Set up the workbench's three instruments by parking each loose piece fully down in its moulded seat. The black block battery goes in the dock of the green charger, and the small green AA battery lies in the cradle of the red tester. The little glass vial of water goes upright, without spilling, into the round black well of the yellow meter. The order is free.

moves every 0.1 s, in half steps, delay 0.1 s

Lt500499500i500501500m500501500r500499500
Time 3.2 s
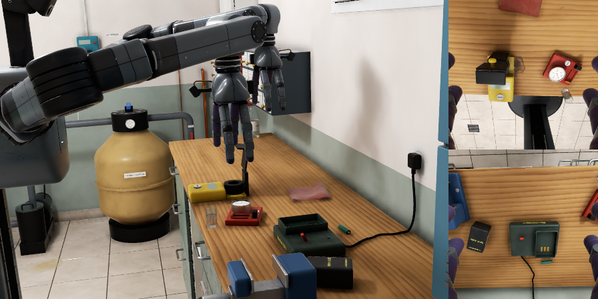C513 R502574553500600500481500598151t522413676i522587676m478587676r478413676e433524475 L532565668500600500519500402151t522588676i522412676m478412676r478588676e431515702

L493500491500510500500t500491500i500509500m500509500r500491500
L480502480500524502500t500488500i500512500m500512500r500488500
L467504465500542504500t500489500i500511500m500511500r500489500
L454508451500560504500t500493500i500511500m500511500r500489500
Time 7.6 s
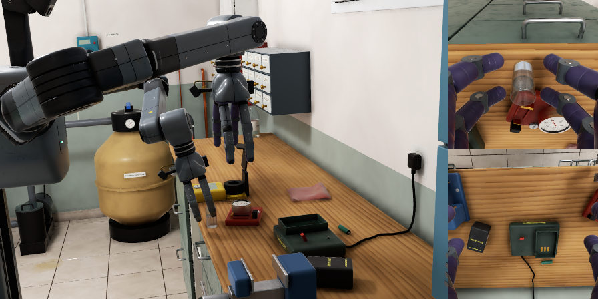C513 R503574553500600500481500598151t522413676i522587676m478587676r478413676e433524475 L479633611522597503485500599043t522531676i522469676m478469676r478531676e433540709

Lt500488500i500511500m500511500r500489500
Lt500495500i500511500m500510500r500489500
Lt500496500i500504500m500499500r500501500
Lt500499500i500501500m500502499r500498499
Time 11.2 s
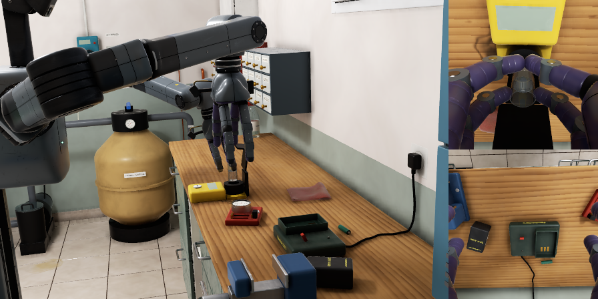C513 R503574553500600500481500598151t522413676i522587676m478587676r478413676e433524475 L496620682522598503485500599000t522510673i522492671m478478676r478523676e393539740

hold
hold
hold
L500500500
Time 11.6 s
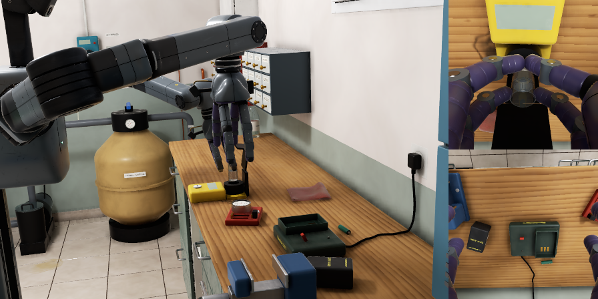C513 R502574553500600500481500598151t522413676i522587676m478587676r478413676e433524475 L496620682522597504485500599000t522510673i522492671m478478676r478523676e393539740

L500502500
L502506500
L502508500
L500510500
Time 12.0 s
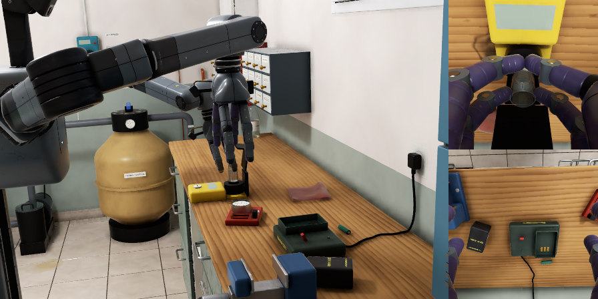C513 R502574553500600500481500598151t522413676i522587676m478587676r478413676e433524475 L497621682522597504485500599000t522510673i522492671m478478676r478523676e393539740

L500510500
L500510500
L500508500
L498510500
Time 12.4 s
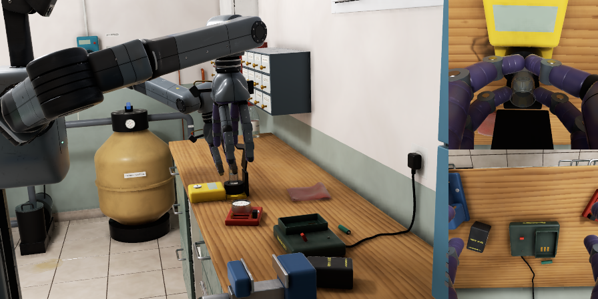C513 R503574553500600500481500598151t522413676i522587676m478587676r478413676e433524475 L497623682522597504485500599000t522510673i522492671m478478676r478523676e394540740

L498510500
L500510500
L500510500
L500510500
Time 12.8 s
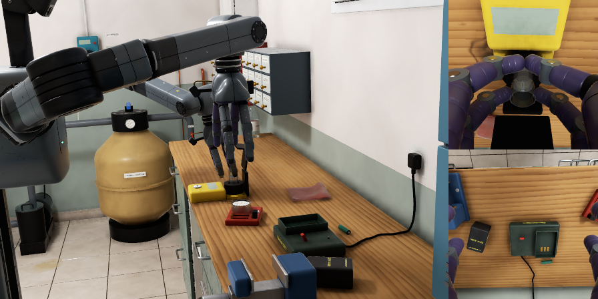C513 R502574553500600500481500598151t522413676i522587676m478587676r478413676e433524475 L497626682522598504485500599000t522510673i522492671m478478676r478523676e394540740

L500508500
L500508500
L500510500
L498510500
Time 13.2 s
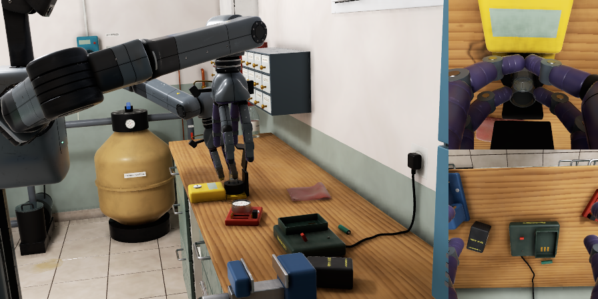C513 R502574553500600500481500598151t522413676i522587676m478587676r478413676e433524475 L497628682522597504485500599000t522510673i522492671m478478676r478523676e394541740

L498510500
L498512500
L500510500
L500508500
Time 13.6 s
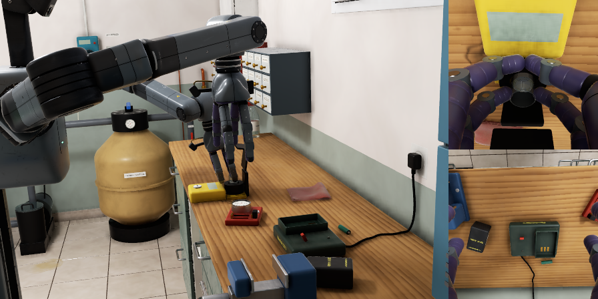C513 R502574553500600500481500598151t522413676i522587676m478587676r478413676e433524475 L496630682522598504485500599000t522510673i522492671m478478676r478523676e395542740

L500508500
hold
hold
L500504500t500501500i500499500m500514495r500485495
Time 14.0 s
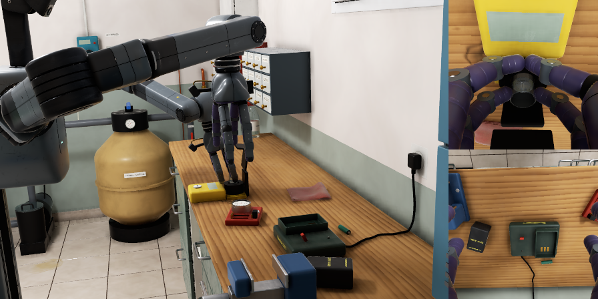C513 R502574553500600500481500598151t522413676i522587676m478587676r478413676e433524475 L497631682523597504485500599000t522510673i522492671m478478676r478523676e395542740

Lt500509502i500491503m500506498r500494498
Lt500517503i500481504m500496499r500504499
Lt500518503i500480504m500492500r500507500
Lm500492500r500507500
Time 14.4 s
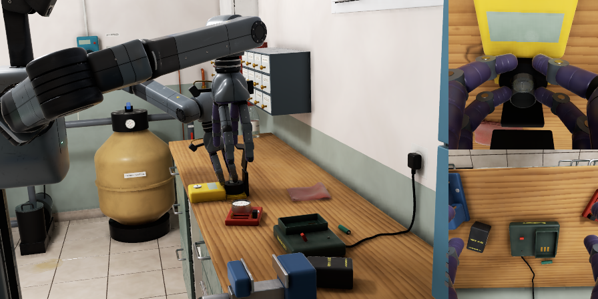C513 R502574553500600500481500598151t522413676i522587676m478587676r478413676e433524475 L496631682522597504485500599023t522522675i522480674m478476675r478525675e395542740

Li500493501
R502500502500498500500t500504500i500496500m500496500r500504500 L500496500t500503501i500495501m500498501
R513500507500490500500t500512500i500488500m500488500r500512500 L498476500
R529500513500482502500 L494450499t500505500i500494500m500496500r500504500
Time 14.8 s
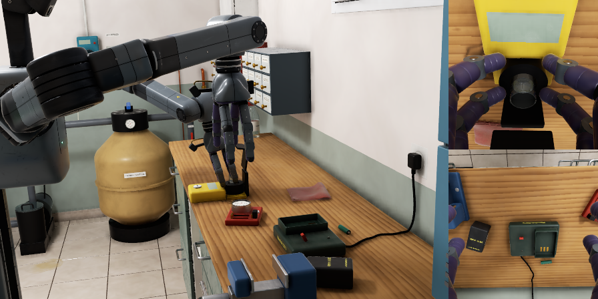C513 R503574553500600500480500598150t522415676i522584676m478584676r478416676e433524475 L496630682522598504485500599041t522530676i522470676m478469676r478531676e395542740

R546504521498472504500t500509499i500489499m500489499r500511499 L474424497t500509500i500491500m500491500r500509501e471478509
R560508528498462502500t500506500i500489500m500489500r500511500 L454408494e456476514
R563512530498458502500t500505500i500489500m500489500r500511500 L442402492r500505500e448480515
R563514530498458502500t500506500i500488500m500488500r500512500 L438404492m500498500e448482513
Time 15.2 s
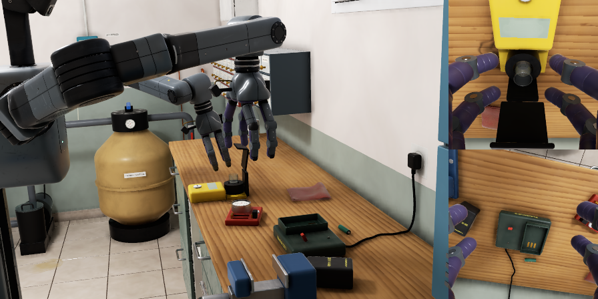C513 R514575558498600499457500590121t522428676i522569676m478569676r478431676e440521482 L489613681523597503485500599058t522539676i522462676m478461676r478538676e388538742

R564518528496458502500t500507500i500489500m500489500r500511500 L437416490
R564520528496458500500t500508500i500488500m500488500r500512500 L439434488r500501500
R562524528498458500500t500509500i500488500m500488500r500512500 L447470491
R562526528498458500500t500509500i500488500m500488500r500512500 L458498494
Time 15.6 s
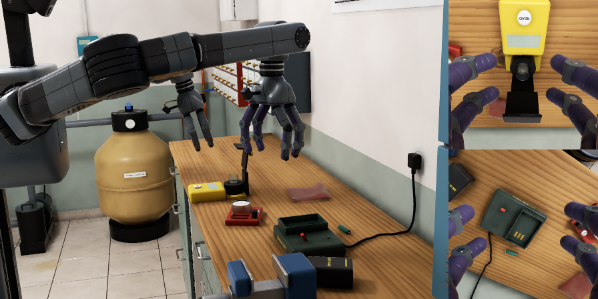C513 R528579564496600495430501572098t522437676i522554676m478554676r478446676e451520495 L476596679523597504485500599059t522539676i522461676m478461676r478539676e377536744

R562528528496458498500t500509500i500488500m500488500r500512500 L476506498
R560530528496458498500t500509500i500488500m500488500r500512500
R560532526496458500500t500509500i500488500m500488500r500512500
R558536526496458498500t500512500i500488500m500488500r500512500
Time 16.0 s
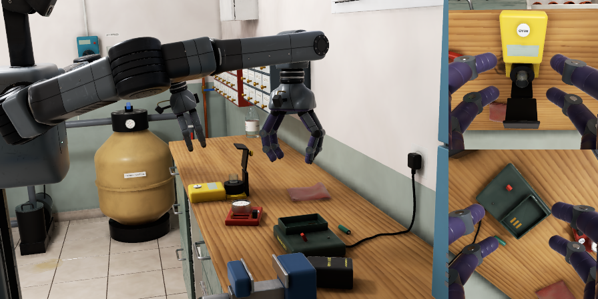C513 R541585570497600492411501546072t522449676i522540676m478540676r478460676e459522508 L472597679522597504485500599059t522539676i522461676m478461676r478539676e373538745

R556538526496458498500t500512500i500489500m500489500r500511500
R554538525496458498500t500512500i500495500m500495500r500505500
R554540525496458496500t500512500i500496500m500496500r500504500
R552542523494458495500t500504500
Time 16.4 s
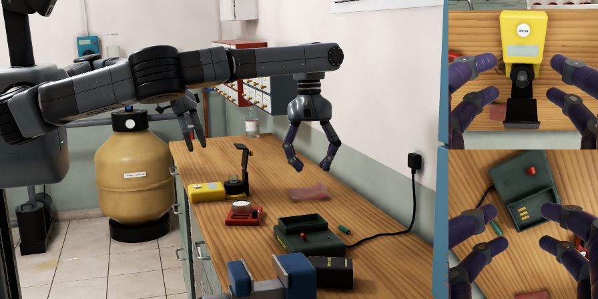C513 R554594576500599489401501515046t522464676i522529676m478529676r478471676e466527522 L472597678522597504485500599059t522539676i522461676m478461676r478539676e374538745

R550546521494458495500t500505498i500488497m500488497r500512497
R548548521496458496500t500504500i500499500m500499500r500501500
R546550521496458496500t500505499i500495498m500495498r500505498
R546552521496458496500t500511497i500489496m500489496r500511496
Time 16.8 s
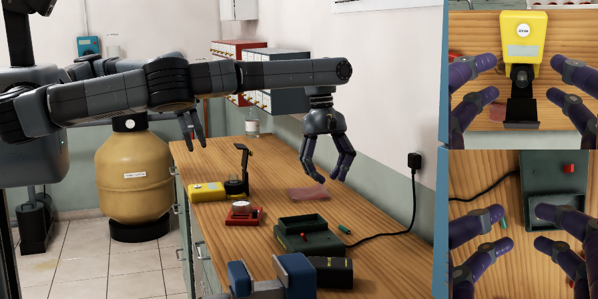C513 R565604581505599486401503483033t522471675i522523675m478523675r478477675e469533535 L472597678522597504485500599059t522539676i522461676m478461676r478539676e374538745

R542556518496458496500t500499500i500502500m500502500r500498500
R539558516496458496500t500499501i500507502m500507502r500493502
R537560516497458494500
R533560513497458494500t500500501
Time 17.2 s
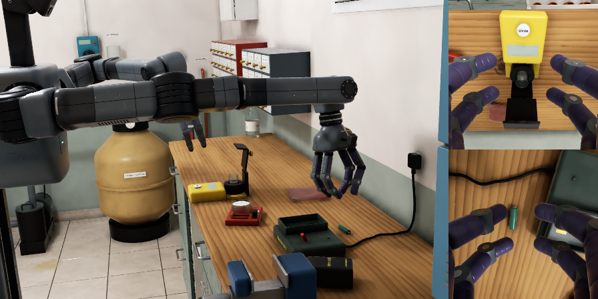C513 R574616585511599487412503453031t522473675i522524675m478524675r478476675e471542547 L472597678522597504485500599059t522539676i522461676m478461676r478539676e374538745

R527558511499460494500
R523552508498466496500
R518542506498474496500
R512532505498482496500
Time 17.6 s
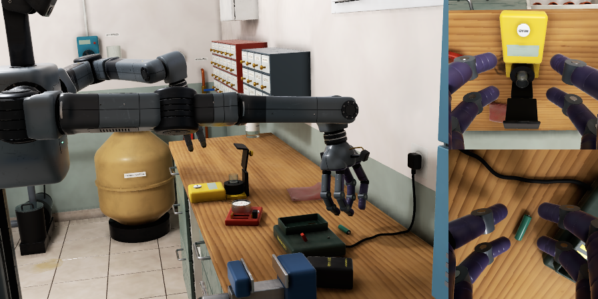C513 R579629587517598489428504430033t522474676i522526675m478526675r478474675e470551555 L472597678522597504485500599059t522539676i522461676m478461676r478539676e374538745

R506516501500490496500
R502504500500496498500
hold
hold
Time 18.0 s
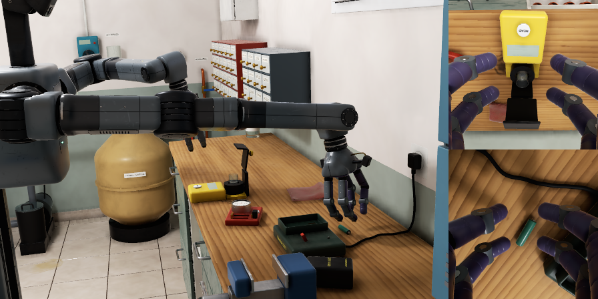C513 R580631588519598490433505426033t522474676i522526675m478526675r478474675e470553555 L472597678522597504485500599059t522539676i522461676m478461676r478540676e374538745

R498508498500502500500t500502500i500498500m500498500r500502500
R498514496t500503499i500496499m500496499r500504499
R498524496502504500500t500503500i500498500m500498500r500502500
R500530496502506500500t500505499i500494499m500494499r500506499
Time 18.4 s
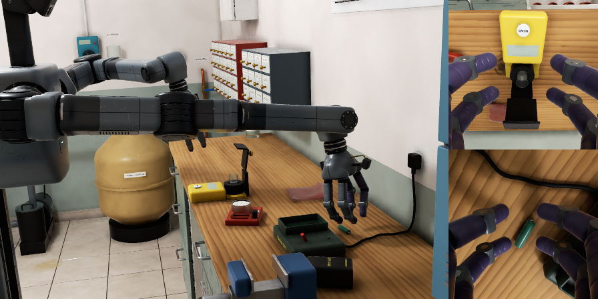C513 R580634587519598490433505426029t522476675i522524675m478524675r478476675e470554555 L472597678522597504485500599059t522539676i522461676m478461676r478540676e374538745

R500532498t500510497i500486496m500486496r500514496
R500526502t500501500i500498500m500498500r500502500
R500520502t500496502i500505502m500505502r500495502
R500516500t500494502i500508503m500508503r500492503
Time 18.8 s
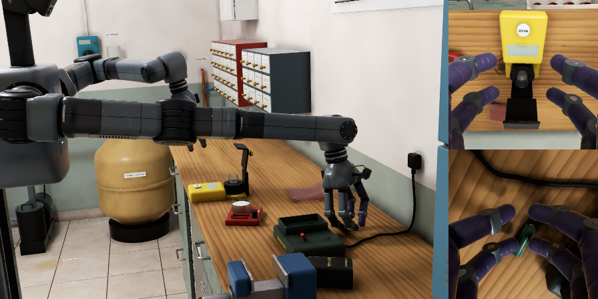C513 R580640587518598490431506428013t522483674i522515673m478515673r478485673e469559559 L472597679522597504485500599059t522539676i522461676m478461676r478540676e374538745

hold
hold
hold
R500504500t500505500i500495500m500497501r500505500
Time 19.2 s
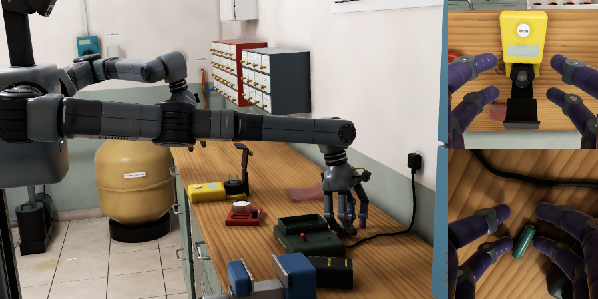C513 R580641587518598490431506428027t522477676i522523676m478521675r478477676e468560561 L472597678522597504485500599059t522539676i522461676m478461676r478540676e374538745

hold
Ri500495500m500496501r500505500
R502506500t500505500i500495500m500495500r500505500
Ri500495500m500495500r500505500
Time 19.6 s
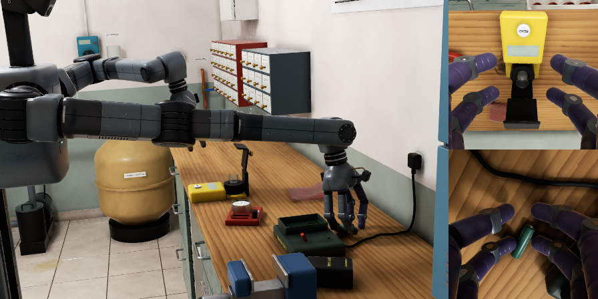C513 R580641587518598490431506428017t522482676i522518676m478519676r478482676e468560561 L471597678522597504485500599059t522539676i522461676m478461676r478540676e374538745

Rt500504500i500495500m500495500r500505500
Rt500505500i500495500m500496500r500506500
Ri500495500m500501500r500501500
Rt500505500i500495500m500501500r500500499
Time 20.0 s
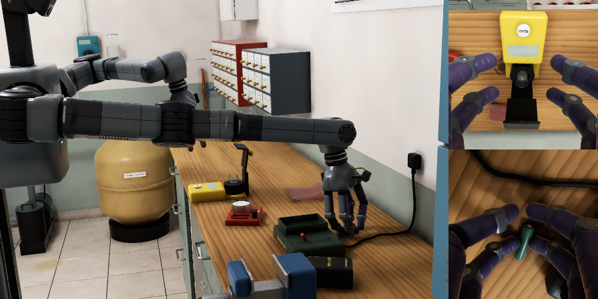C513 R580641587518598490431506428005t522488676i522512676m478515676r478486677e468561562 L471597678522597504485500599059t522539676i522461676m478461676r478540676e374538745

Rt500505500i500495500
Rt500502500i500499499r500502499
Rt500504497i500492495m500492497r500511496
R500502502t500504497i500491495m500491497r500512496
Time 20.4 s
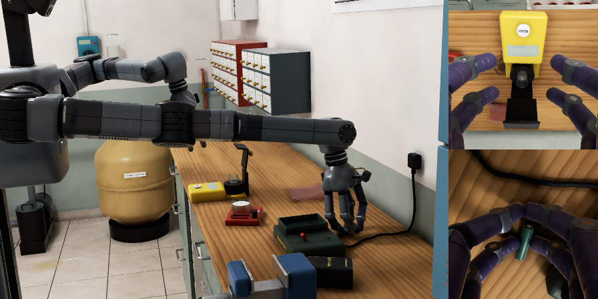C513 R580641587518598490431506428000t522492676i522509676m478516675r478486676e468561562 L472597678522597504485500599059t522539676i522461676m478461676r478540676e374538745

R500490502t500505497i500490496m500490497r500511496
R498472500500502500500t500501500i500497499m500496499r500504499
R488456503500514500500
R473450509500528500500
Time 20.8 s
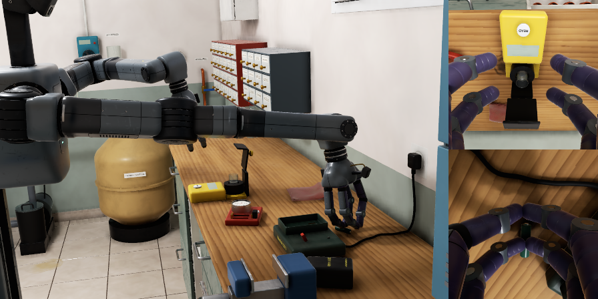C513 R580637587518598490429506429000t522491675i522507675m478511674r478493674e469558558 L472597679522597504485500599059t522539676i522461676m478461676r478540676e374538745

R454448516500544500500i500497499
R438452522500558502500t500503500i500499501m500499502r500501502e503442464 Le500500500
R427460525500562504500e500448476
R423466529500562504500t500503500i500498500m500498501r500502501e498460480
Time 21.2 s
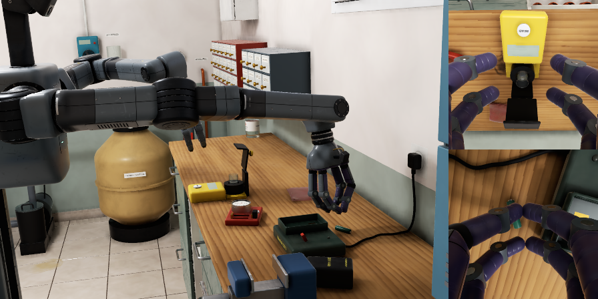C513 R569627591514598483409506459000t522492676i522508676m478511675r478493675e471546547 L472597678522597504485500599059t522539676i522461676m478461676r478540676e374538745

R421474529500564504500m500495500
R419478528500564504500m500495500
R419482528500564504500t500504498i500494497m500496498r500505498
R417486528500564504500t500505498i500493497m500496497r500506497
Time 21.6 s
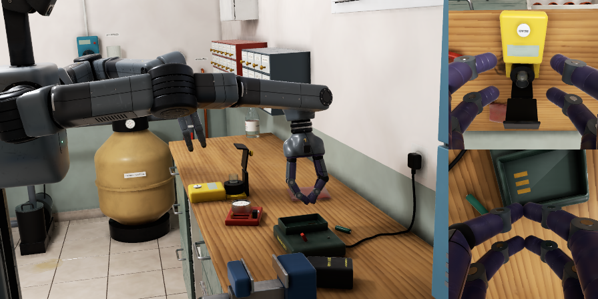C513 R551621597504598479400505506000t522492676i522509677m478509677r478493676e471538542 L472597678522597504485500599059t522539676i522461676m478461676r478540676e374537745

R417492528502564504500
R419494530502562504500r500506498
R419498528502562504500t500504498r500505498
R417504528502564504500t500503498
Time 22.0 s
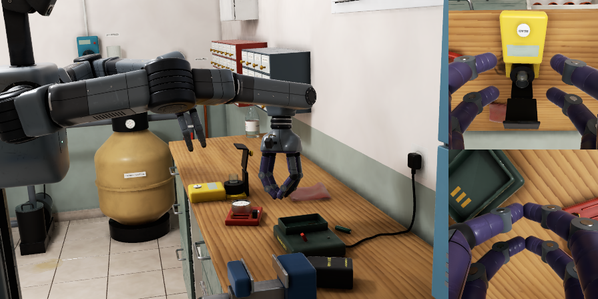C513 R532620603493598481414504551000t522493676i522508676m478510675r478494676e470534537 L472597678522597504485500599059t522539676i522461676m478461676r478540676e374537745

R417510528502564504500
R419514528502562504500i500494498e496500476
R425520525502560504500i500495498e496502476
R433526524504556502500r500504498e497506474
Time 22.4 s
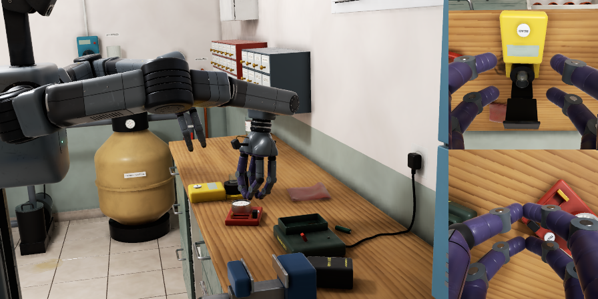C513 R514622609484598487447503585000t522492676i522508676m478510676r478494676e469534531 L472597678522597504485500599059t522539676i522461676m478461676r478540676e374537745

R446530519504546502500e498508480
R461532512502538502500
R473528507502530502500t500503499
R483522504502520502500i500496498m500496499
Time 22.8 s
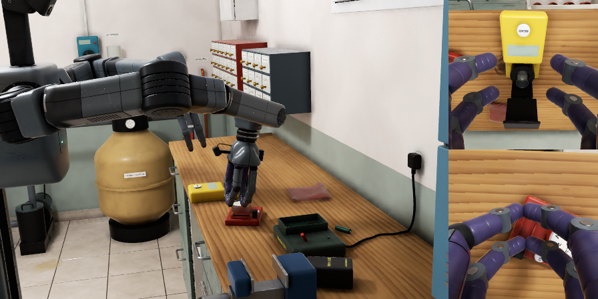C513 R503629613481598495478501598000t522492676i522508676m478510675r478494675e469535527 L472597678522597504485500599059t522539676i522461676m478461676r478540676e374537745

R492512503
Rt500503498
R500498500500500500500m500496498
hold
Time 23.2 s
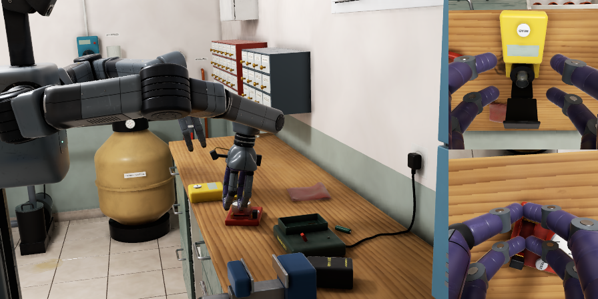C513 R502631614480598496484500599000t522492676i522508676m478510676r478494675e469536526 L472597678522597504485500599059t522539676i522461676m478461676r478540676e374537745

R500496500r500503498
R502474500t500502499
R510450497500496500500m500497499
R537444488500472500500t500498499i500502499m500501499r500498499
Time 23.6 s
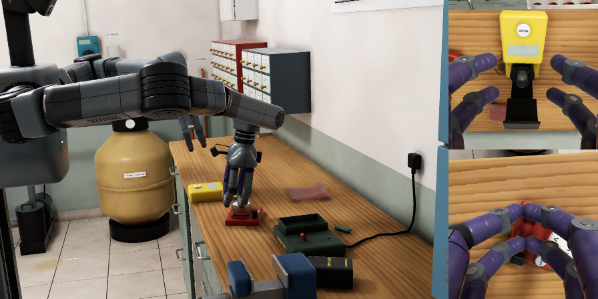C513 R502627614480598496484500599000t522492676i522508676m478510675r478494675e468535525 L472597678522597504485500599059t522539676i522461676m478461676r478540676e374537745

R566454478500444502500t500490500i500511500m500508500r500489501
R583466476500432502500t500485500i500516501m500513501r500484501
R587480472498428502500i500514501r500486501
R589488470498426500500
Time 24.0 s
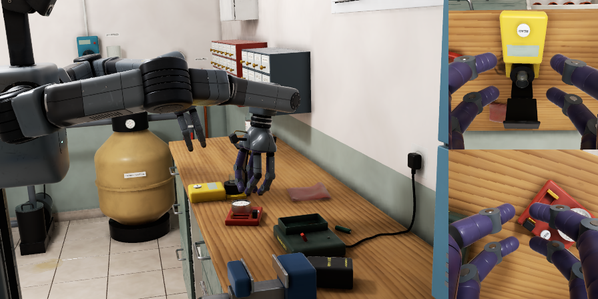C513 R514618610481598490451500587015t522482675i522516676m478516675r478485676e469533530 L472597678522597504485500599059t522539676i522461676m478461676r478540676e374537745

R589492470498428500500i500502500
R587498470498428500500r500499500
R587504470498428498500t500501501
R591508471498428498500i500499500
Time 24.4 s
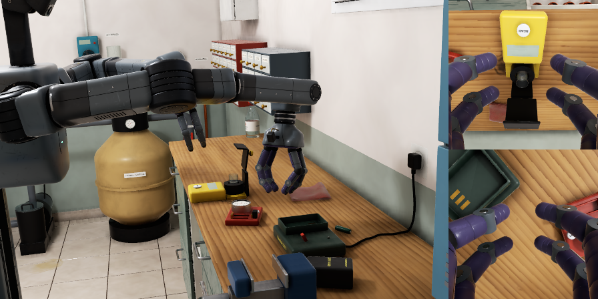C513 R537616602489597480409499542028t522476675i522523676m478523676r478477676e470535539 L472597678522597504485500599059t522539676i522461676m478461676r478540676e374537745

R591510471496426498500t500501500m500499500
R587514470496426496500t500501500i500499500r500501500
R587518470498428496500
R587526470498428496500
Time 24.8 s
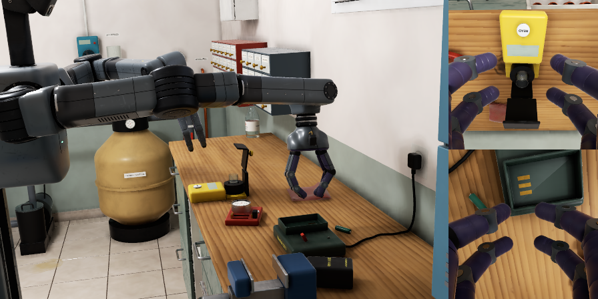C513 R557618595502597476401499488026t522478676i522523676m478522676r478477676e471539548 L472597679522597504485500599059t522539676i522461676m478461676r478540676e374537745

R583532472498428496500
R575540475498432496500
R562542478498440496500
R544540486498454496500
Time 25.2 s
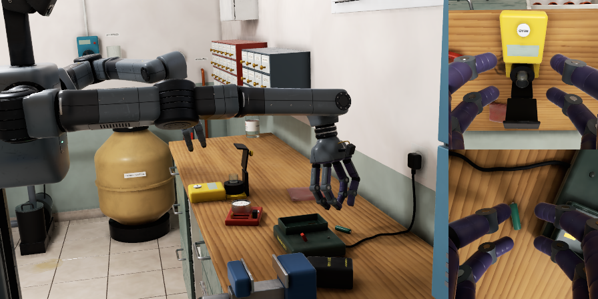C513 R574626590514597480420499440025t522478676i522522676m478522676r478478676e470547555 L472597678522597504485500599059t522539676i522461676m478461676r478540676e374537745

R529532493498466496500
R514520497500482496500
R506508499
hold
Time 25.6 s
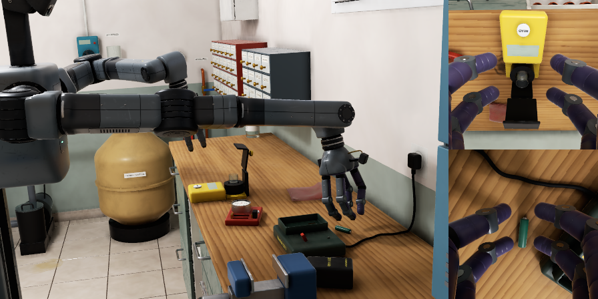C513 R579631588519597483434500425025t522478676i522522676m478522676r478478676e470553558 L472597678522597504485500599059t522539676i522461676m478461676r478540676e374537745

R500500500
R500500500
R500506498498502498500
R500514498498504498500t500501500i500499500m500498500
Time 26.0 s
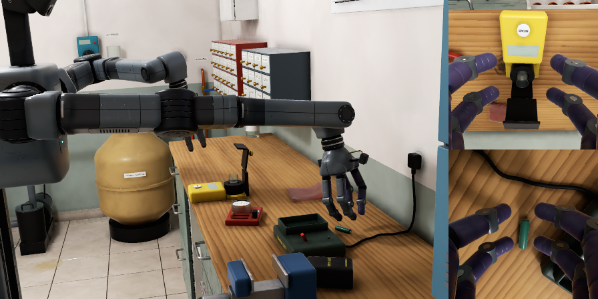C513 R579631588520597483434501425025t522478676i522522676m478522676r478478676e470553558 L472597678522597504485500599059t522539676i522461676m478461676r478540676e374537745

R500524498498508496500t500504498i500494498m500494498r500505498
R500530500498510496500t500501500i500499500m500499500r500501500
R500530500498506498500
R500526500498502498500t500499501r500499501
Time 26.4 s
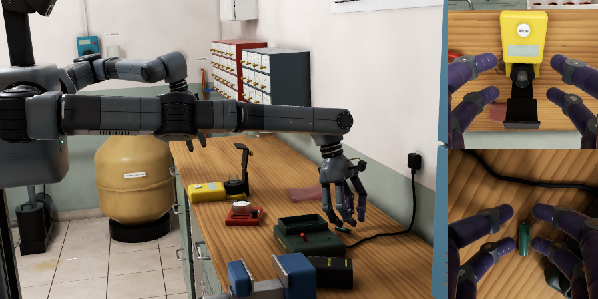C513 R580637587521596481429501429020t522480675i522520675m478519676r478480675e469555559 L472597678522597504485500599059t522539676i522461676m478461676r478540676e374537745

R500520500
R500512498
R500508500
hold
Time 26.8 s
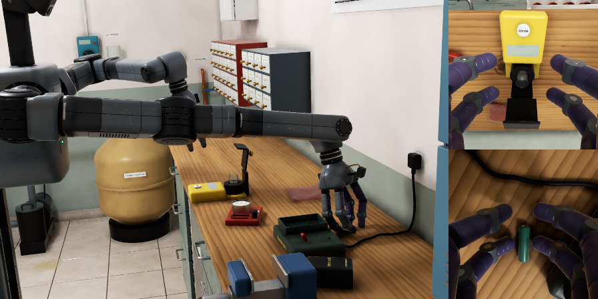C513 R580641587522596480429501429022t522479676i522521676m478520676r478479676e469558561 L472597678522597504485500599059t522539676i522461676m478461676r478540676e374537745

hold
hold
Rt500505500i500496500m500496500r500504500
Ri500495500m500495500r500505500
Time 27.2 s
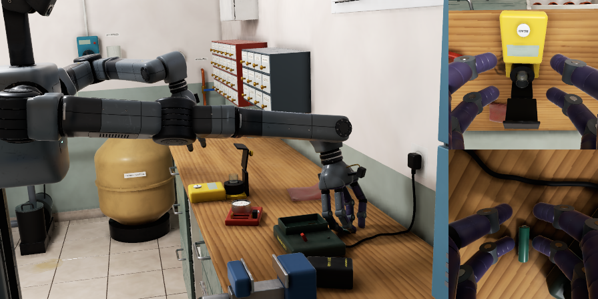C513 R580641587522596480429501429022t522479676i522521676m478520676r478479676e468559562 L472597678522597504485500599059t522539676i522461676m478461676r478540676e374537745

Rt500505500i500495500r500505500
Rt500505500i500495500m500495500r500505500
Rt500505500i500495500m500495500r500505500
Rt500505500i500495500r500505500
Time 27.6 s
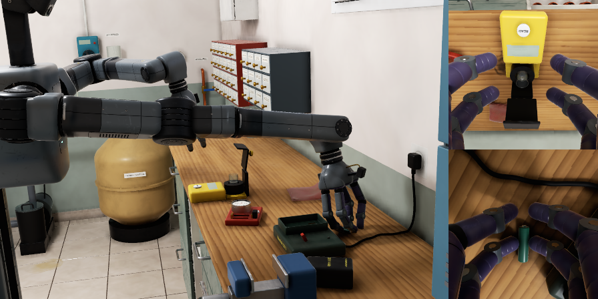C513 R579641587522596480429501429009t522487676i522515676m478515676r478485676e468559562 L472597678522597504485500599059t522539676i522461676m478461676r478540676e374537745

Rt500505500i500495500m500501500r500501500
R500506500t500505500i500495500m500501500r500500499
Rt500504500i500495500
Rt500505497i500492496m500491497r500510497
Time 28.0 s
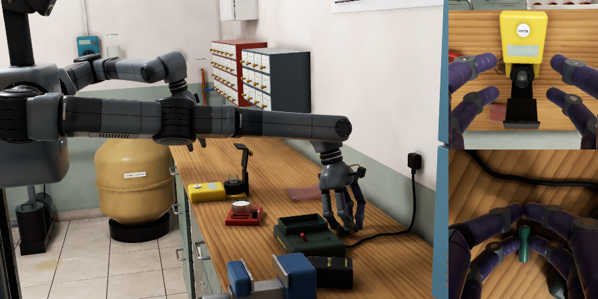C513 R580641587522596480429501429000t522492676i522510676m478515676r478486676e468559562 L472597678522597504485500599059t522539676i522461676m478461676r478540676e374537745

Rt500506496i500490495m500488496r500513496
Rt500501499i500497498m500494499r500506499
Rt500501499
R500504502
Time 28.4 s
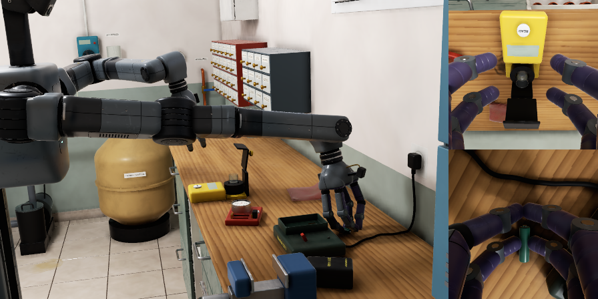C513 R579641587522596480429501429000t522492676i522508676m478514676r478488676e468559562 L472597678522597504485500599059t522539676i522461676m478461676r478540676e374537745

R500500502t500502499r500505498
R500492500m500495498
R500482500
R500476498
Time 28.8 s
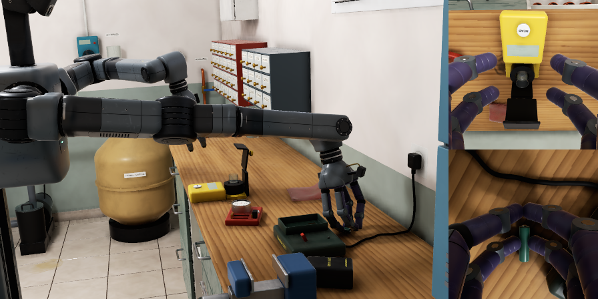C513 R580640587522596480429501429000t522492675i522508676m478514676r478488676e469558561 L472597678522597504485500599059t522539676i522461676m478461676r478540676e374537745

R500482500
hold
hold
hold
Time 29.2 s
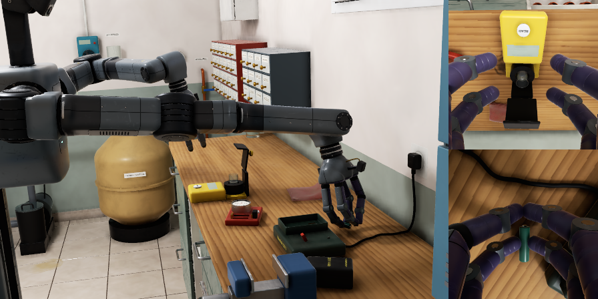C513 R580637587522595480429501429000t522492675i522508676m478514676r478488676e469555559 L472597678522597504485500599059t522539676i522461676m478461676r478540676e374537745

hold
hold
R498484500
R498470500500502500500
